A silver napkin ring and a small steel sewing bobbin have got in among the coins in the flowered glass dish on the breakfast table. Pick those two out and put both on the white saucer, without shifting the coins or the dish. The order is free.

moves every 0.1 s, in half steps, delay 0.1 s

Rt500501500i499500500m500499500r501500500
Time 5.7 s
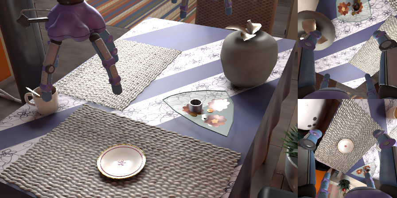C534 R457602433500600500561500579195t500390679i609500679m500609679r391500679 L542602552500600500439500421195t500610679i610500679m500390679r390500679

R507502496501498497500t500512500i488500500m500488500r512500500
R517504493502494492500
R533506488506490485500t500510500i489500500m500489500r511500500
R545510486509486479500t500506499i490500499m500490499r510500499
R552514487510482473500t500505500i489500500m500489500r511500500
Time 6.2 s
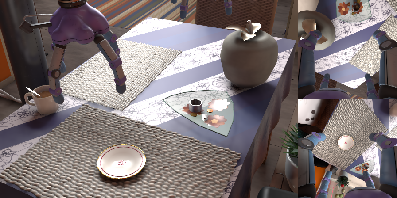C534 R464603431509599504555492583171t500404679i595500679m500595679r405500679 L542602552500600500439500421195t500610679i610500679m500390679r390500679

R555516487510480469500t500505500i489500500m500489500r511500500
R557514491508480466500t500507500i488500500m500488500r512500500
R555516496506480467500t500508500i489500500m500489500r511500500
R553516500505480465500t500509500i489500500m500489500r511500500
R549516502504482463500t500509500i488500500m500488500r512500500
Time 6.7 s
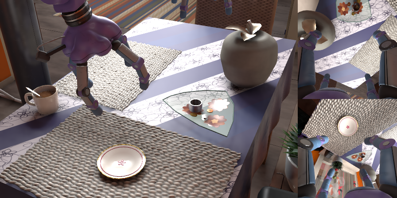C534 R479607429535593515534473590143t500415679i577500679m500577679r423500679 L543602552500600500439500421195t500610679i610500679m500390679r390500679

R547516506502484462500t500509500i488500500m500488500r512500500
R546516508502484462500t500509500i488500500m500488500r512500500
R543514510499486462500t500509500i488500500m500488500r512500500
R539514512499488462500t500509500i488500500m500488500r512500500
R537514516496490461500t500511500i488500500m500488500r512500500
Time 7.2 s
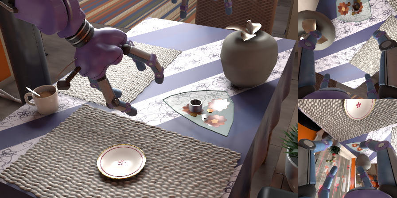C534 R491610431560577522510466593111t500429679i560500679m500560679r440500679 L542602552500600500439500421195t500610679i610500679m500390679r390500679

R535514517496492461500t500512500i488500500m500488500r512500500
R530512517493496460500t500512500i487500500m500487500r513500500
R526510517491498459500t500512500i487500500m500487500r513500500
R523508519491500464500t500512500i487500500m500487500r513500500
R517506518492502470500t500512500i494500500m500494500r506500500
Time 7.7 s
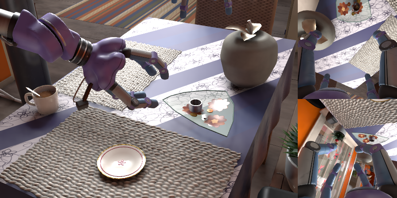C534 R499612436582554520496472596074t500448679i541500679m500541679r459500679 L542602552500600500439500421195t500610679i610500679m500390679r390500679

R513504515492504474500t500512500i495500500m500495500r505500500
R509502516494506478500t500512500
R505502513495508482500t500505498i489500496m500489496r511500496
R503502510494508485500t500503500i499500500m500499500r501500500
R502502508492506486500t500506498i492500497m500492497r508500497
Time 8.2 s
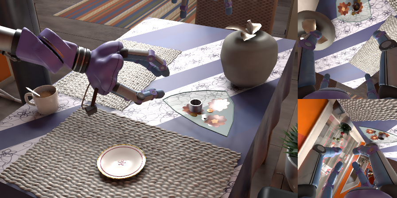C534 R502613439591540512496479598051t500461678i532500677m500532677r468500677 L542602552500600500439500421195t500610679i610500679m500390679r390500679

R501502511493506488500t500514495i484500493m500484493r516500493
R501502513493508488500t500501501i503500501m500503501r497500501
R500502516491512484500
R499500519488514484500
R499498519486520483500
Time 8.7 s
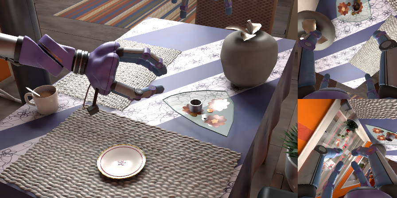C534 R502612442596528502502487599050t500464679i534500678m500534678r466500678 L542602552500600500439500421195t500610679i610500679m500390679r390500679

R497498523485524486500
R490500527482526489500
R487498526481528495500i501500500
R485498527484528500500
R486498528485526506500
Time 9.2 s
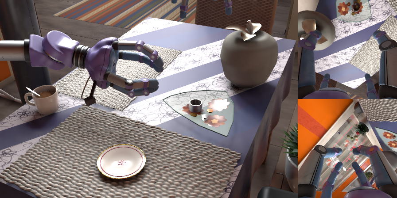C534 R500612447595520478522501597052t500464679i536500679m500536679r464500679 L542602552500600500439500421195t500610679i610500679m500390679r390500679

R487500530486524512500
R490502531488522519500
R494506533490516522500
R500508537491512526500
R507512540494506531500
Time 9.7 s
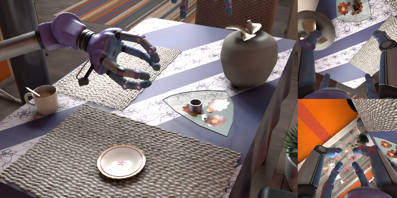C534 R497613455585532457539518590052t500464679i536500679m500536679r464500679 L542602552500600500439500421195t500610679i610500679m500390679r390500679

R516516544494500533500
R526522545495494535500
R536526547497488536500
R544528546499484535500
R550532548501482534500
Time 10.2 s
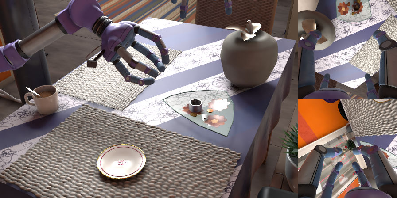C534 R504620467574555461525531592052t500464679i536500679m500536679r464500679 L542602552500600500439500421195t500610679i610500679m500390679r390500679

R555534549501480534500
R557536548502478531500
R557538548502476531500
R557538548503476530500
R558538545503476530500
